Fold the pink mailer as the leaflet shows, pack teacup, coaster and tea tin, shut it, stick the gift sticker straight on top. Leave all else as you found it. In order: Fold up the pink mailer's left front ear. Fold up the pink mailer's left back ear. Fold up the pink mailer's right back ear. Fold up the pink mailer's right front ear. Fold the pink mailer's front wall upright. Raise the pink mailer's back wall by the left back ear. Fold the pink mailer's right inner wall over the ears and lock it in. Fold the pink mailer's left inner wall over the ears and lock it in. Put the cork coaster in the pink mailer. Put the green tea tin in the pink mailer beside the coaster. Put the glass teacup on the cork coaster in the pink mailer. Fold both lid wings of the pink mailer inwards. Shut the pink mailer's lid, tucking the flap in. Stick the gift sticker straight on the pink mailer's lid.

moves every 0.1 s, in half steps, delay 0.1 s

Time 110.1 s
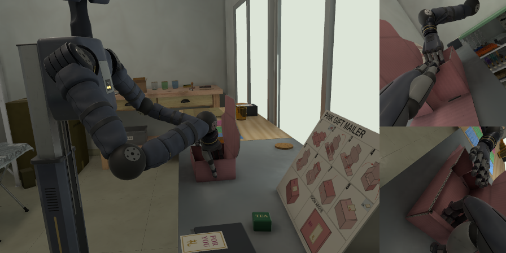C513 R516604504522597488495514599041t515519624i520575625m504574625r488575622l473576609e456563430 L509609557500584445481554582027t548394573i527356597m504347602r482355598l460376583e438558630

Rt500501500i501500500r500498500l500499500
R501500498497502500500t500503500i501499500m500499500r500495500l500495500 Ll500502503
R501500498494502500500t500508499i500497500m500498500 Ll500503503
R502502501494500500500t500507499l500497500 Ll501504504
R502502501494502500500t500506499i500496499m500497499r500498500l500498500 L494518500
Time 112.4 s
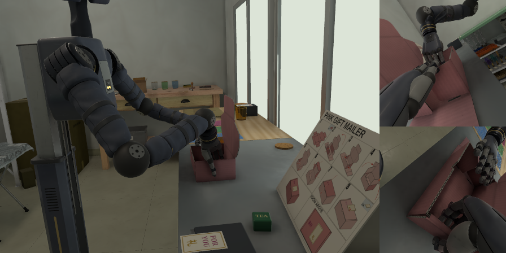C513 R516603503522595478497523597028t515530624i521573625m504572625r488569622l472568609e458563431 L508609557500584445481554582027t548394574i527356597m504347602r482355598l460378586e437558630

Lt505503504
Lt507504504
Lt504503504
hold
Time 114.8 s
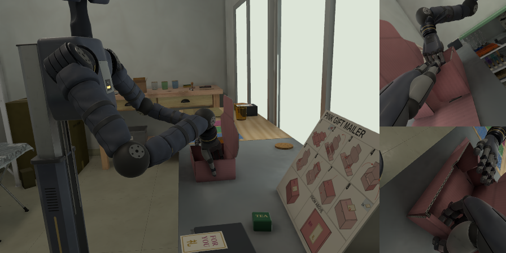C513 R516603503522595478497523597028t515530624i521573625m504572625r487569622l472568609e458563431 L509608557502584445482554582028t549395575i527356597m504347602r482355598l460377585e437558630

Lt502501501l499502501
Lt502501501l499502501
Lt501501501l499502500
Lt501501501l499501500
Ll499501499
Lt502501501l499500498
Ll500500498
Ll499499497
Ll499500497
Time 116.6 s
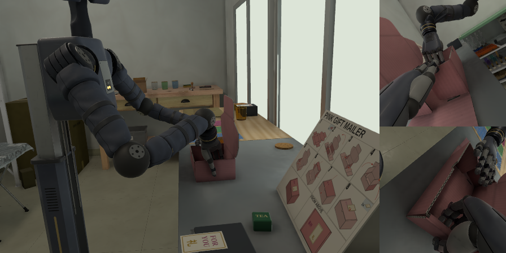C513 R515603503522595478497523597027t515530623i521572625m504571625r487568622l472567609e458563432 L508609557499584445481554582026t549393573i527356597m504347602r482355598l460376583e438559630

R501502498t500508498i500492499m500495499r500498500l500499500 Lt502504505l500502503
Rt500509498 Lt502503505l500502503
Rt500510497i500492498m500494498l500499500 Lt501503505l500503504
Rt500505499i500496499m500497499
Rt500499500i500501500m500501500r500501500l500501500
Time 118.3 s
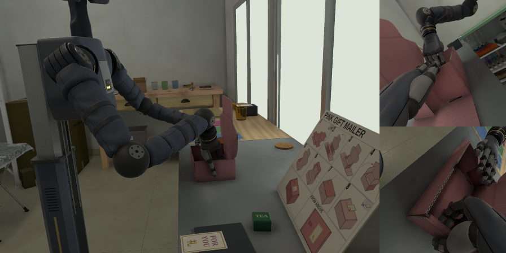C513 R515603503523595478497523597029t515529625i521574626m504572625r487567622l473564609e458563432 L509608557502584445482554582028t549395576i527356597m504347602r482355598l461378587e437558630

Rt502517494i500489498m501493499r500497499l500506500
Rt503527488i500484496m501490497r501495498 Lt502501501l499501500
Rt503528488r501495498 Lt501501501l499501499
Rt503528488i499485496m500490497l500499500 Ll499501499
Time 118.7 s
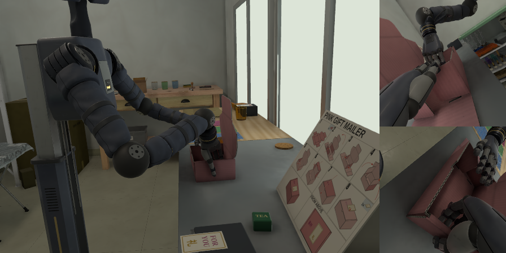C513 R515603503523595478497523597024t516532624i521571625m504571625r487567622l473568609e458563431 L508608557502584445482554582028t550395574i527356597m504347602r482355598l460378586e437558630

R503502500506500502500r500496499l500499500 Ll499501498
R505504494516498503500 Lt501501502l499501498
R504504493524496502500
R501502496527496502500i500487497m500492498r500496499l500499500 Ll500500498
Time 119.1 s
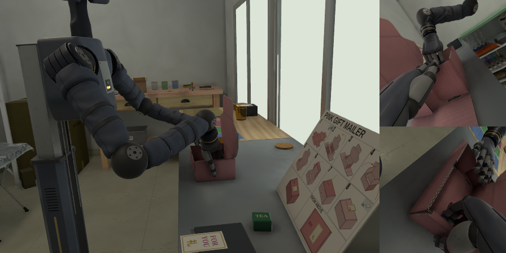C513 R516604502521596484496517598017t516536623i521568625m504567624r488565621l472567609e457563430 L508609557500584445481554582026t548393572i527356597m504347602r482355598l459378585e437559630

R503502500520496501500t502522491 Lt502503504
Ri500489497m500493498r501495499l500499500 Lt502503505l501499500
R501500508503500500500i499490497m501493498l500498500 Lt503504505
Rt503518493i499490497r500495499
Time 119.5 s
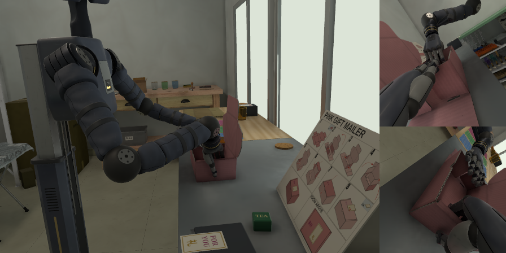C513 R516604501521598497493504600007t515542621i521563624m504564624r488563621l472566609e453563426 L508609556499584445480553582026t548393573i527356597m504347602r482355598l459377582e438559630

Rm500494498l500498500
Rt503520492i500491497m500494498r500498500l500498500 Lt504504504l501501502
hold
Rr500497499 Lt503503505l501501502
Rm500494497 Ll501501503
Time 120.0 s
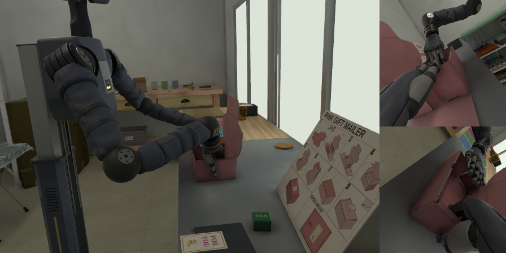C513 R516604501521598497494504600004t515542622i521561624m504561624r488562621l472563609e453563426 L508609556499584445480554582027t548394574i527356597m504347602r482355598l460376583e438558630

R499504510496500499500t502515494i500494498m500496498 Lt502503504
R500508513486504498500t502511496i500497499r501498499 Lt501503503
R500512513477504499500t502508497i500498499m500497498 Ll500503504
R501514514474504499500t502507498i500499500m500498499r500499500 Lt504503503
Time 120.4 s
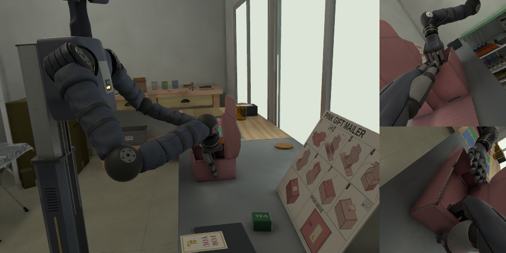C513 R516604501522597490495511599005t515541622i521561624m504561624r488561621l472563609e454563427 L508609556500584445481554582027t546394575i527356597m504347602r482355598l461376583e438558630

R501518511474504499500t502506498i500501500m500499499 Ll499503504
R501518511474504499500t501506498r500501501
R501516508480504499500t501507498m500501501 Ll499502503
Rt502508498i500499500r500499500 Lt504502502l499503504
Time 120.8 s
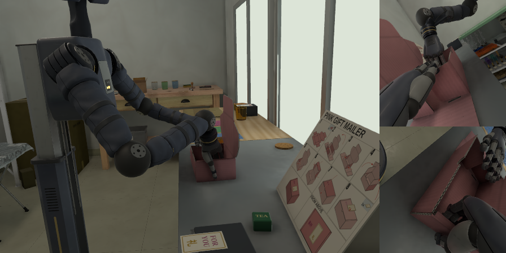C513 R516606502523593471499530595008t515538623i521562624m504560623r488561621l472563609e459563432 L508608557501584445482554582028t547394575i527356597m504347602r482355598l461376584e437558630

Rt502507499i500499500r500499500 Ll499504505
Rt502506499m500501501 Lt505503502l498504504
Lt506503501l498503503
Lt508504501l498504504
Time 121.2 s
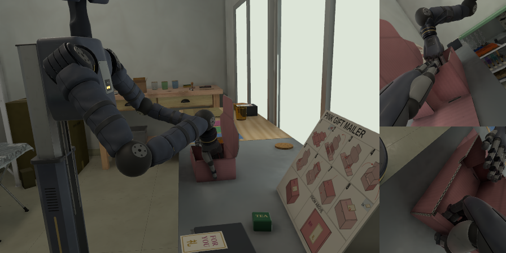C513 R516606502523593470499531595008t515538623i521561624m504561624r488561621l472563609e460563433 L508608556501584445482554582028t548394576i527356597m504347602r482355598l461377585e437558630

Ll498503502
Lt507503501
Lt506502501
Lt507502500l498502501
Rt502512496i500497499m500499500r500498499 L498518493t505501500l498502501
R500510503t502515494i500495498m500498499 L501512477t504501500l498502500
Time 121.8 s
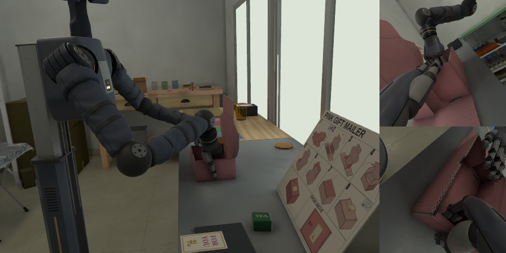C513 R516606502523593471499530595009t515538623i521561624m504562624r488561621l472563609e460563433 L508608556502584445482554582028t549395575i527356597m504347602r482355598l461378586e437558630

R500510503500500500500 L502486479t503501500l498501500
R502510501t502513495 L503454497503502505500l498500498
L506444524512502502500t502500500l499498496
R500508500 L509460552521506500500l501497497
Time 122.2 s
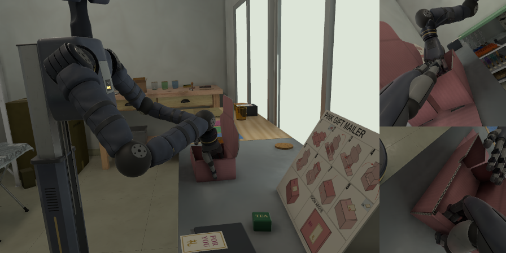C513 R516606502523593471499530596006t515539623i521560623m504561624r488560621l472563609e459563433 L509603554500585447482552583029t553396575i527356597m504347602r482355598l459380589e438557631

L510478569527508496500t502500500l501497497
L510486572529508496500e510450535
L510488572531508495500t499500500l500498497
L509488573531508495500l500498497
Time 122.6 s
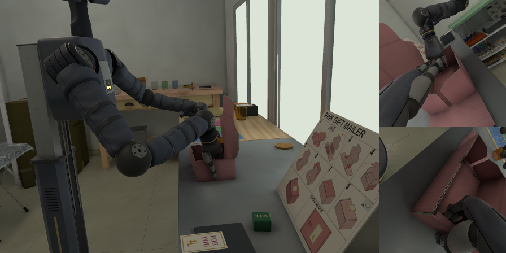C513 R516606502523593471499530595006t515539623i521561623m504561624r488560621l472563609e459563432 L510597568500593464487536593030t556396575i527356597m504347602r482355598l460377586e440547639

Rt502513496 L507492553523506498500t500500499l500498498
L505496522l500499499
L502500504503500500500t501500500l500499498
Rr500498499
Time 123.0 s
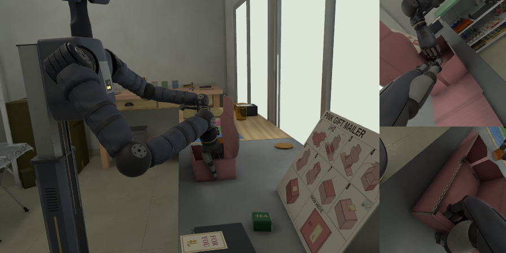C513 R516606502523593471499530595006t515540623i521561623m504561624r488560621l472563609e459563432 L511596579501598480492520598029t555396574i527356597m504347602r482355598l460376584e441541642

Rt502512496i500495499
Lt504503501i499502502m500502502l500499499
Lt520521513i496511511m499523517r501511510l500502502
Lt520550531i492519517m499576519r503552523l503525515
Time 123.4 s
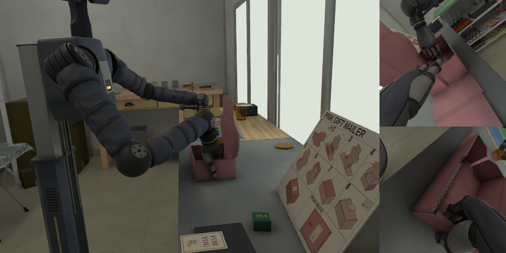C513 R516606502523593471499530595006t515540623i521561624m504562624r488561621l472563609e459563432 L511595579502598480492520598029t556397575i526357598m504347602r482355598l461378587e441541643

Lt496577545i491527520m501601483r506592501l512565511
Lt451589536i493526515m503577454r507586460l517576479
Ri499494498 Lt443568518i497519509m502531456r505547447l512551458
Lt464534503l509517467
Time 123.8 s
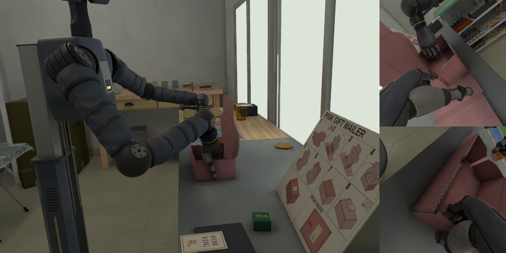C513 R516606502523593471499530595006t515540623i521561624m504562624r488561621l472563609e459563432 L511596579502598480492520598040t558474622i516386620m505452595r488449600l470445596e441541643

Lt488516497m500500494l504501488
Rm500498500 Lt492506498l501500495
hold
Lt495500500i500498500
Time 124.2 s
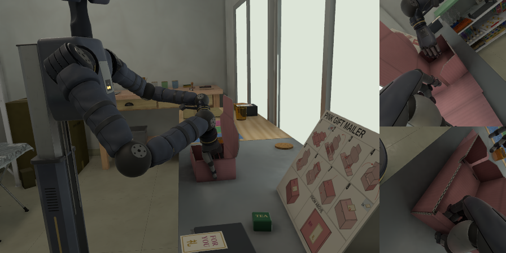C513 R516606502523593471499530595006t515540623i520561624m504562624r488561621l472563609e459563432 L511596579502598480492520598069t520511624i516399625m506456574r490460566l479461562e441541643

Rt502509497i500496499m500499500 L502504504t498498500i499498499
Rt501507498i500497499m501500500 L502506507502500501500t499500500i499500500
Rt501505498i500498499 L501508508503500500500t500497501i500503501
Rt501504499i500499500m500501501r500499500 L499510510503500500500t500497501i500503501
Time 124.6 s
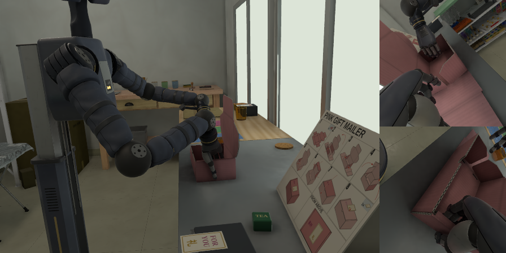C513 R516606502523593471499530595007t515539623i521561624m504562624r488560621l472563609e459563432 L511596580501598481492519598069t515511623i515397625m506456574r491460566l479461560e441541643

Rt501504499 L499512510504500501500t500497501
Rt501504499i500499500 L501510511t500494501i500505501m500500498r500499498l500499499
Rt501503499 L502508510503500500500t500496500i500503500m500501500r500499500l500499500
Ri501500500 L501510511503500500500t500496500i500503500m500500501
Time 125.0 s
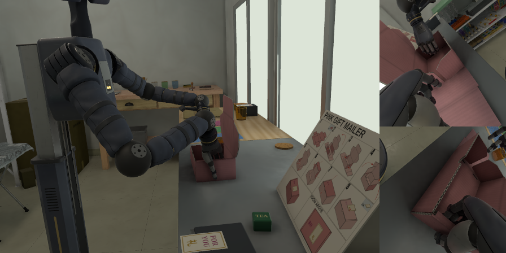C513 R516606502523593471499530595008t515539623i521561624m504563625r487561621l472563609e459563432 L511598582501599483492517598062t515507625i515402626m506456574r490460566l479461559e440541643

Rm500499499 L499510510504500501500t500497499i500502499l500500501
L499510510t500496500i500503500
Ri499500500 L499510510503500500500t500496500i500503500
L499510510503500500500t500495499i500504499
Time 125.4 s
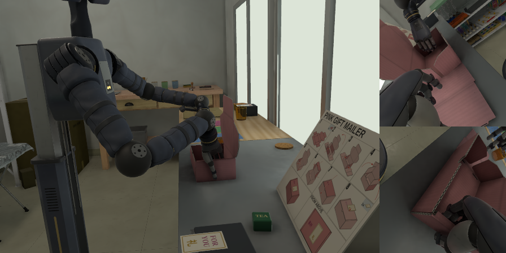C513 R516606502523593471499530595009t515538623i521561624m504562624r487561621l472563609e459563432 L511600585501599485491515599054t515501624i515406626m506456575r491459566l479460560e440541643

L501510511504500501500t500496498
Ri500501500 L501510511t500495495i500504495
L501508508503500500500t500495493i500505492
Rt500503499 L501508508503500500500i500504492
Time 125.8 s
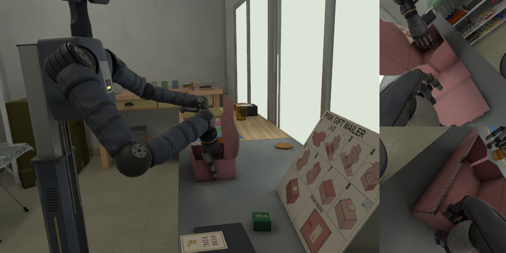C513 R516606502523593471499530595009t515538623i520561624m504562624r487561621l472563609e459563432 L511602587501599488491512599046t515495622i515412624m506456575r491459566l478461560e440541643

L499510510t500495491i500504492
L501510511504500501500t500496495i500502498
L501510511t500495498i500504500m500500498r500500499l500500498
L501510508503500500500t500496495i500504494m500501500r499500500l500501500
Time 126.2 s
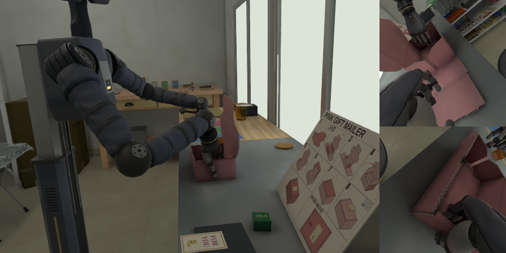C513 R516606502523593471499530595009t515538623i521562623m504562624r487561621l472563609e459563433 L510604589501600490491510599036t516488613i515418614m506456575r491459566l478461560e440541643

L500520506t500499499i500502499
L500536503502500501500t499497499i500502500m500500498r500500498l501500498
L501538496t500499497i500501496m500499500r500501500l501500500
L502530491t500501500i500501498r500501500
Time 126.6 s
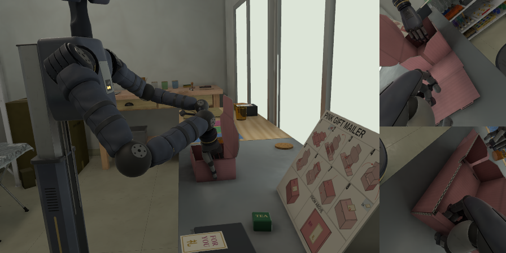C513 R516606502523593471499530595009t515538623i521562623m504562624r487561621l472563609e459563433 L510609591500600492491508599031t515485611i515421613m506457574r490460566l479461559e440542642

L502518488t500499501i500502499m500500498r500500498l500499499
L501512483t500496500i500504498r500500497l501500497
L503514481i501503498m500500497r500500497l501500497
L502512486t502494498i501504497m500500497r500500497l501500498
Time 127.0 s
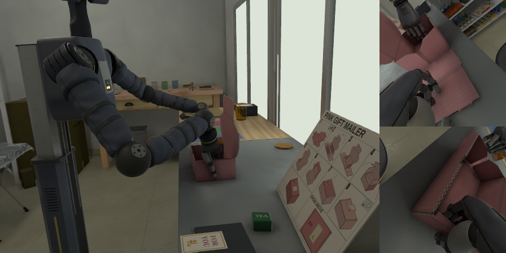C513 R516606502523593471499530595009t515538623i521562623m504562624r487561621l472563609e459563433 L511611589501600492491508599028t515484608i516425609m506456572r490460564l479461558e441544641

L500502487t500500499i499496500m500500503r500500502l500500503
L499492486i499495500r500499504
Rt501502500i500501501m500501500 L500478484e503488505
L501466483t501498499l500500501
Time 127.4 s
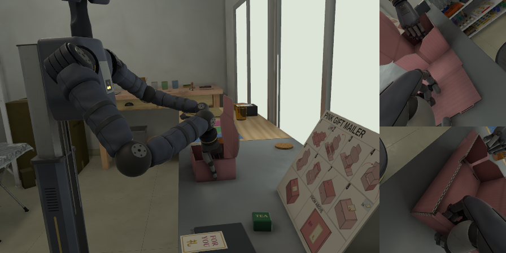C513 R516606502523593471499530595009t515538623i521561623m504562624r487560621l472563609e459563432 L511611588500600493491507599030t515486607i516424608m506456573r490460565l479461559e441544641

L501464477
L502464473t500496498
L500464469t500495498
L501464464t500494497
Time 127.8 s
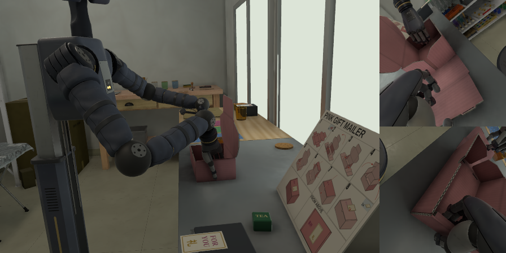C513 R516606502523593471499530595010t515537623i521561624m504563624r487560621l472563609e459563432 L511604586501600493491507599033t516487608i516422607m506456574r490459566l479461560e441541642

L502464460
L502466457t500494497
L502464460
L503458463
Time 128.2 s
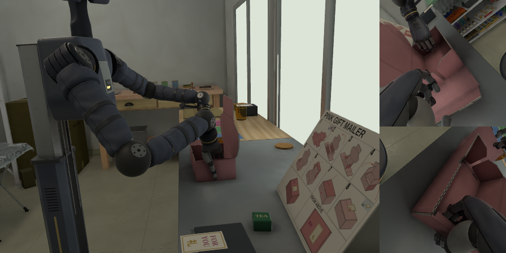C513 R516606502523593472499529596010t515537623i521561624m504563624r487560621l472563609e459563432 L511596580501600493491507599028t516482606i516422607m506456574r490459566l479461560e443539642

L502454460
L505456454t499500500
L504460449t499501500
L505462444
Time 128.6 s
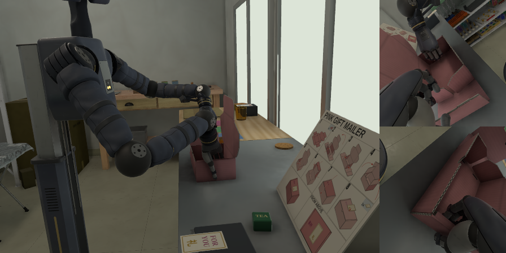C513 R516606502523593471499530596010t515537623i521561624m504563624r487560621l472563609e459563432 L512586571500600492491508599026t516481606i516422607m506456574r490459566l479461560e447538641

L506468437t500502500e534496479
L508474431
L507480427t500502500
L507488427t500502500
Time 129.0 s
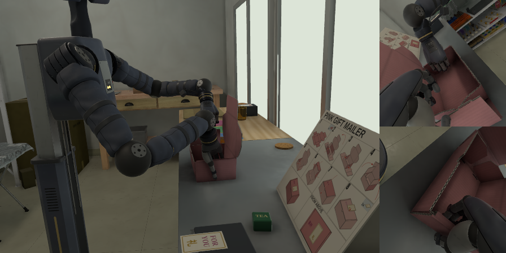C513 R516606502523593471499530596010t515537623i521561624m504563624r487560621l472563609e459563432 L513579557500600492491508599028t516483606i516422607m506456574r490459566l479461560e454538636

L505498429
L506506431
L506514437t500501500
L505522441
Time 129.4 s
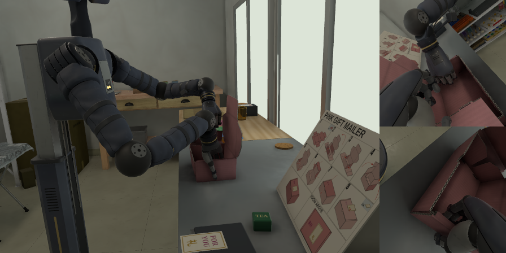C513 R516606502523593471499530596010t515537623i521561624m504563624r487560621l472563609e459563432 L514577542500600492491508599030t516484607i516422607m506456574r490459566l479461560e462540627

L506528453
L504534467
L502506491
L500454516
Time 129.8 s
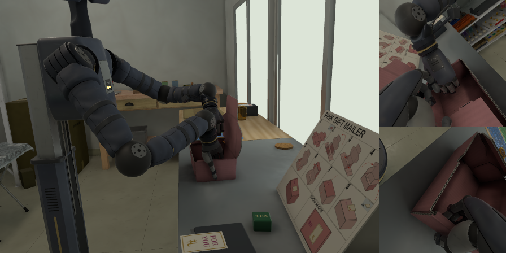C513 R516606502523593472499530596010t515537623i521561624m504563624r487560621l472563609e459563433 L515583531500600492491508599030t516485607i516422607m506456574r490459566l479461560e466544619

L498432540497500497500
L496446557495502496500t501500500e479472550
L495470574492502494500t500499500e460480560
L493492589488502492500e440488567
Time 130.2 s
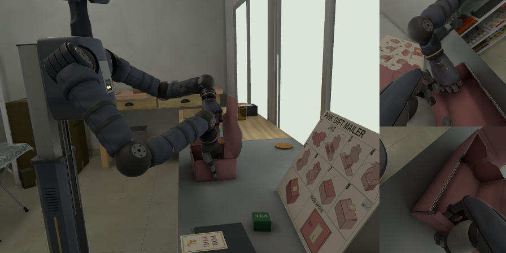C513 R516606502523593472499529596010t515537623i521561624m504563624r487560621l472563609e459563433 L515572538502600490492510599030t516485607i516422607m506456574r490459566l479461560e464539626

L492504596486502491500
L492506596488502490500
L492506596488500490500
L492506596486500491500
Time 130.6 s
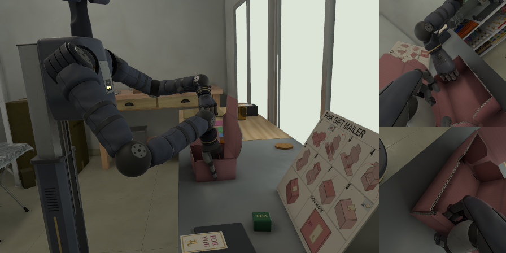C513 R516606502523593471499530596010t515537623i521561624m504563624r487560621l472563609e459563432 L513571558510598481495519598029t516484607i516422607m506456574r490459566l479461560e449537640

L492506596486502491500
L492506596488502490500
L494506594488502490500
L492506593488502490500
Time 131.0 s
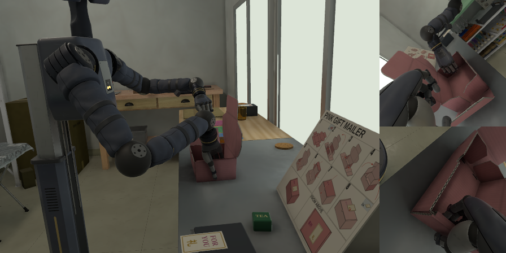C513 R516606502523593472499530596010t515537623i521561624m504563624r487560621l472563609e459563432 L511572579517594471497530595029t516484607i516422607m506456574r490459566l479461560e434533649

L494506569491502492500
L498504530
L502502504
hold
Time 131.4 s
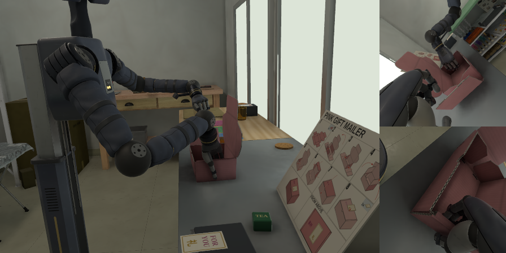C513 R516606502523593471499530595010t515537623i521561624m504563624r487560621l472563609e459563432 L509573593522591464500536593029t516484607i516422607m506456574r490459566l479461560e427531652

hold
hold
hold
L500500500
Le500492503
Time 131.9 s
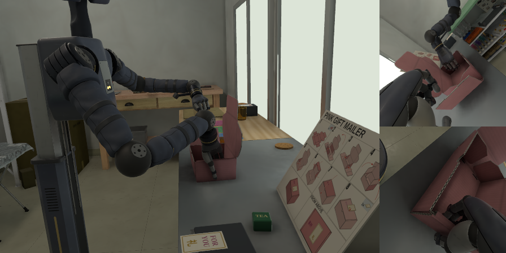C513 R516606502523593472499530596010t515537623i521561624m504563624r487560621l472563609e459563432 L509573593522591465500536593029t516484607i516422607m506456574r490459566l479461560e427531652

L500500500
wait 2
Li500500501
Lt501502504i500496506m500500505r500501501
Lt502510513i501486514m499494525r500504513l501503506
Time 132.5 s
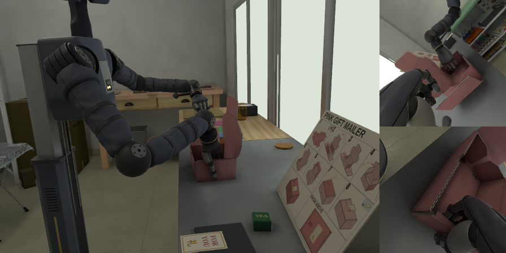C513 R516606502523593472499530596010t515537623i521561624m504563624r487560621l472563609e459563432 L509573593522591465500536593029t516484607i516422608m506456574r490459566l479461560e427530652

Lt499519516i503476515m498471545r498487542l500498528
Lt499524510i504474506m498447542r496453553l496472546
Lt500517503i504492502m499452523r497437537l493442537
Lt501508500m501472505r500453512l492440512
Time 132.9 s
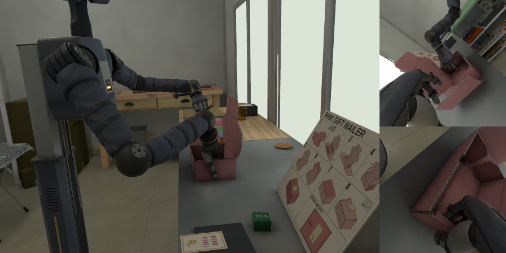C513 R516606502523593472499530596010t515537623i521561624m504563624r487560621l472563609e459563432 L509573593522591465500536593076t516503624i518396624m503429620r488446610l479458591e427530652

Lt499502500i501503502m500486500l497463495
Lt499501500i501500500m500491500r500490499l500488495
Li501498500r500493499l501496498
L502504501t499499500i501500500m500501500r500498499l500499500
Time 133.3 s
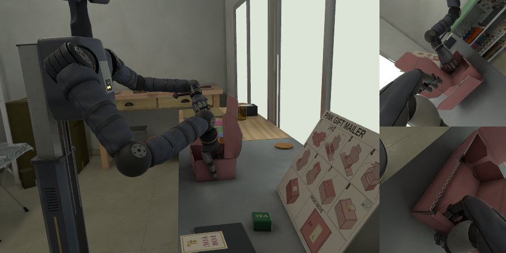C513 R516606502523593472499530596010t515537623i521561624m504563624r487560621l472563609e459563432 L509573593522591465500536593096t516511623i521397625m504396626r488398622l472398604e427530652

L501514511497500500500t500494502i500502501m500503500
L500526518t500497501r500503500l500501501
L500530521497502500500t500492502i500505501m501500500r500502500l500502501
L501530524496502499500t500487502i500506501m500501500r500505500l500504502
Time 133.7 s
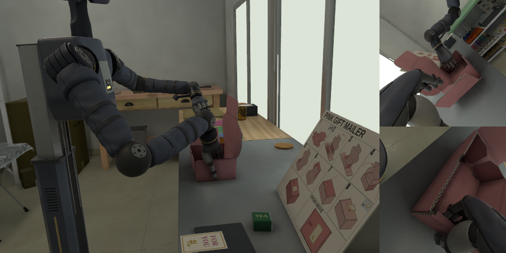C513 R516606502523593472499530596010t515537623i521561624m504563624r487560621l472563609e459563432 L509576595522591464500537593094t515508624i521399626m504397626r488397621l472397603e427531652

L501530524t500498500i500499499m500504500r500504500
L500530521497500500500t500501499i500495498r500505500l500502501
L501532514494500500500m500504500
L502538501492502501500t500499499i500500498m500505500r500504500l500501501
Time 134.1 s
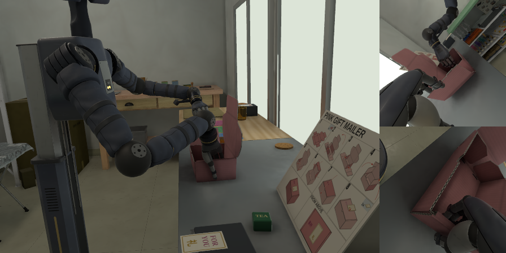C513 R516606502523593472499530596010t515537623i521561624m504563624r487560621l472563609e459563432 L509582600522589461501540592083t515502625i521406627m504400626r488402621l473404606e426534651

L504546477484504500500t500497500i500502498
L506544450479506498500t500496500i500504498m500505500r500503500l500502501
L509512427479504498500t500493501i500497500m500502500e516536474
L510476414480504499500t500484500i500502501m500505500r500504500l500503501e515522482
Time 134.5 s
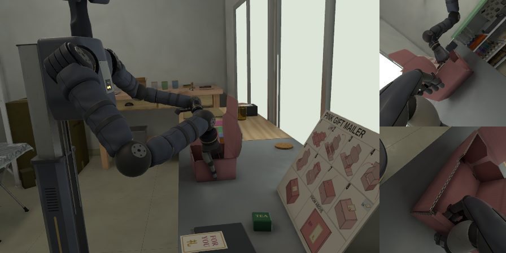C513 R516606502523593471499530596010t515537623i521561624m504563624r487560621l472563609e459563432 L509591595521584450504550586078t515500625i521408626m504406625r488406621l473405607e429543646

L508466410483504499500t500501500i500501500m500500499e514520483
L506474409487502500500t500496500i500507500m500502500r500503500l500502501e514522480
L508484407493500499500t500487499i500512500m500506500e519522477
L509494406i500510500r500504500l500503501e522522474
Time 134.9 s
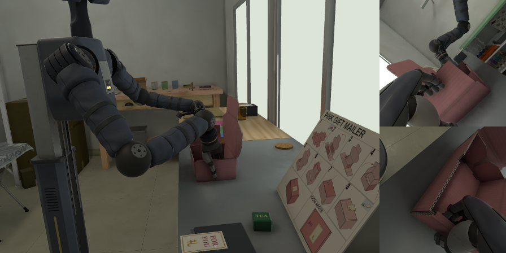C513 R516606502523593472499530596010t515537623i521561624m504563624r487560621l472563609e459563432 L511585575521577439506561579069t515493625i521410626m504409625r488410621l473408608e432548642

L507512411503500500500t501476495i500514498m500510499e523522472
L505526423509498502500t501484496
L503528440517496501500t500497499i500503499m500503500l500501500
L501526456526494501500t499513503i500494501r500503500l500504500
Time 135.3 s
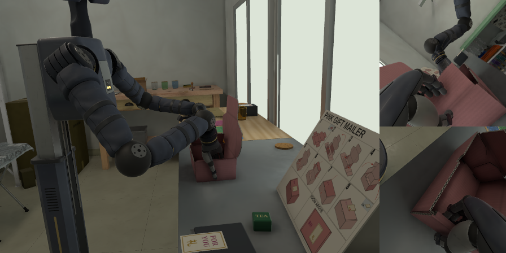C513 R516606502523593472499530596010t515537623i521561624m504563624r487560621l472563609e459563432 L513587556521578441506559580029t516468622i521427624m504420625r488413621l473411609e437552636

L498524465531494503500t499521503i500489501m500496501r500502500l500502500
L499528470534494503500i500493501m500499501r500504500l500503500
Rt500503499 L502526479534494503500t501513501i501494500m500499500r500502500l500501500
L499522489534492503500t501504500i501499500m500502500r499503500l500502500
